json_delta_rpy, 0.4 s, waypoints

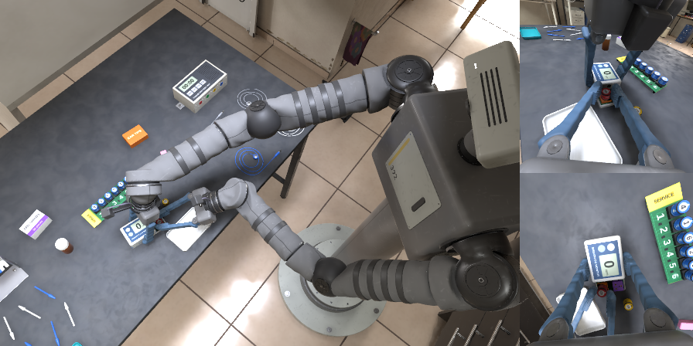R 758 -116 826, 21 11 -97, 45 -89 0, 64. L 699 -124 839, 93 4 -36, 5 -100 0, 18. Camera 570 298 1981, -15 -42 -90, -98 19 7

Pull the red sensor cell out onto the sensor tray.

{"right": {"position": {"x": 0.0, "y": 0.0, "z": -7.0}, "rotation": {"roll": 0.0, "pitch": 0.0, "yaw": 0.1}, "grip": 0.43}, "left": {"position": {"x": 0.1, "y": 0.3, "z": 11.2}, "rotation": {"roll": 0.0, "pitch": 0.1, "yaw": -0.1}, "grip": 0.00}}
